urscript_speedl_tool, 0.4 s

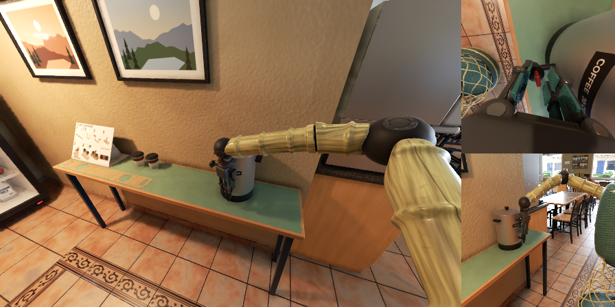R -14 519 582, 5 99 13, 65 -13 75, 31. Base. Camera 1454, 0 50 87, 100 0 0

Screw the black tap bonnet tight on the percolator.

speedl(in_tool([-0.002, -0.006, -0.073, 0.00, 0.01, 0.22]), a=5)
rq_move(184)
set_base([0.000, 0.000, 0.000])
